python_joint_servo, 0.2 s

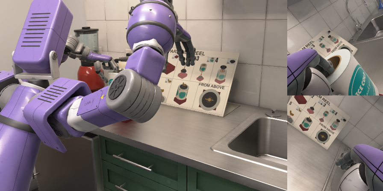R joints 58 111 26 103 113 -97 21, 352 -386 307, 0 0 -100, 100 0 0, 96, tips 15 -12 123, 21 106 124, 4 106 125, -13 107 122. L joints 135 50 -69 126 -102 67 -137, 480 36 190, 25 -21 -95, -73 61 -32, 24, tips 19 -27 124, 24 -66 126, 8 -66 126, -10 -43 55. Torso joints 324. Base. Camera -388 -886 482, 73 62 -29, 64 -77 -4
right.servo_j([1.018, 1.929, 0.445, 1.804, 1.966, -1.694, 0.375])
right.gripper.move(0.096)
right.move_thumb(0.015, -0.012, 0.123)
right.move_index(0.021, 0.106, 0.124)
right.move_middle(0.004, 0.106, 0.125)
right.move_ring(-0.013, 0.107, 0.122)
left.servo_j([2.356, 0.866, -1.201, 2.193, -1.784, 1.161, -2.386])
left.gripper.move(0.024)
left.move_thumb(0.019, -0.027, 0.124)
left.move_index(0.024, -0.066, 0.126)
left.move_middle(0.008, -0.066, 0.126)
left.move_ring(-0.010, -0.043, 0.055)
torso.move(0.324)
base.move(0.000, 0.000, 0.000)

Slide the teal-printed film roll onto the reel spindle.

right.servo_j([1.021, 1.927, 0.445, 1.805, 1.965, -1.696, 0.375])
left.servo_j([2.356, 0.875, -1.193, 2.205, -1.793, 1.152, -2.377])
left.gripper.move(0.009)
left.move_thumb(0.021, -0.064, 0.108)
left.move_index(0.021, -0.045, 0.119)
left.move_middle(0.005, -0.045, 0.115)
left.move_ring(-0.010, -0.042, 0.056)
